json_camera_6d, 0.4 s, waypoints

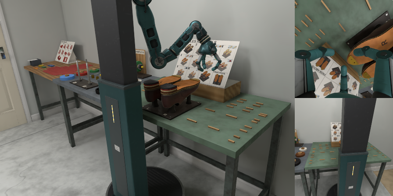R 336 -160 1282, 5 93 35, -90 -11 43, 55, tips 0 -35 141, 31 18 141, -31 18 141. Base. Camera 553, -6 -93 -35
{"arm": {"position": [0.336, -0.160, 1.282], "rotation": [-0.442, 0.340, -0.830, -0.895, -0.113, 0.431], "gripper": 0.055, "thumb": [0.000, -0.035, 0.141], "index": [0.031, 0.018, 0.141], "middle": [-0.031, 0.018, 0.141]}, "base": [0.000, 0.000, 0.000]}

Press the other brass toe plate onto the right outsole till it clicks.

{"arm": {"position": [0.342, -0.156, 1.270], "rotation": [-0.442, 0.337, -0.831, -0.895, -0.108, 0.433], "gripper": 0.055, "thumb": [0.000, -0.035, 0.140], "index": [0.031, 0.018, 0.141], "middle": [-0.031, 0.018, 0.141]}, "base": [0.000, 0.000, 0.000]}
